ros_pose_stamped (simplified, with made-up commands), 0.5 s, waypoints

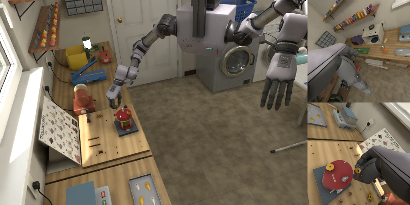R 387 -425 191, 0 0 -100, 99 -12 0, 15, tips 15 31 125, 22 61 125, 5 61 126, -12 42 56, -28 39 51. L 592 425 635, 0 0 -100, -100 0 0, 96, tips 15 12 123, 26 -105 124, 5 -106 125, -16 -106 122, -40 -102 103. Base. Camera 1357 447 1127, -69 -42 -59, -48 88 -7
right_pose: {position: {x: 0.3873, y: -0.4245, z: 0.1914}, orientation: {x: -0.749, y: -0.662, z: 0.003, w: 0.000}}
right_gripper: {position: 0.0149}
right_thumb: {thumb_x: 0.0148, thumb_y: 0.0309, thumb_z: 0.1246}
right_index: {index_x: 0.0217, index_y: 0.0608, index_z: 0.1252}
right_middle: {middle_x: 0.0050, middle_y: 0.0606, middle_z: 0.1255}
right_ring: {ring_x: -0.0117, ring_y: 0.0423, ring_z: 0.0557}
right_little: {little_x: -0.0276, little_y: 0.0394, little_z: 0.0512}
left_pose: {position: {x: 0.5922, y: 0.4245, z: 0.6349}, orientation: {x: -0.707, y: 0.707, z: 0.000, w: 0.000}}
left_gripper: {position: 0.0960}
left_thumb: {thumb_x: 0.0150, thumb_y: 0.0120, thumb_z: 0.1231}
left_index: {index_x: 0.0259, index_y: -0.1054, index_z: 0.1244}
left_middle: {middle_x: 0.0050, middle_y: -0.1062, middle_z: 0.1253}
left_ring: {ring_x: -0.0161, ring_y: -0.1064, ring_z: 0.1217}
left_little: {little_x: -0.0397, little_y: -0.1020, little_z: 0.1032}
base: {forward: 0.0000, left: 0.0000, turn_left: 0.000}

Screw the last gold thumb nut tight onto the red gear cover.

right_pose: {position: {x: 0.4167, y: -0.3819, z: 0.1742}, orientation: {x: -0.686, y: -0.727, z: 0.003, w: 0.000}}
right_gripper: {position: 0.0000}
right_thumb: {thumb_x: 0.0155, thumb_y: 0.0406, thumb_z: 0.1221}
right_index: {index_x: 0.0217, index_y: 0.0570, index_z: 0.1242}
right_middle: {middle_x: 0.0050, middle_y: 0.0559, middle_z: 0.1238}
right_ring: {ring_x: -0.0116, ring_y: 0.0423, ring_z: 0.0556}
right_little: {little_x: -0.0273, little_y: 0.0394, little_z: 0.0511}
left_pose: {position: {x: 0.5920, y: 0.4249, z: 0.6350}, orientation: {x: -0.707, y: 0.707, z: 0.000, w: 0.000}}
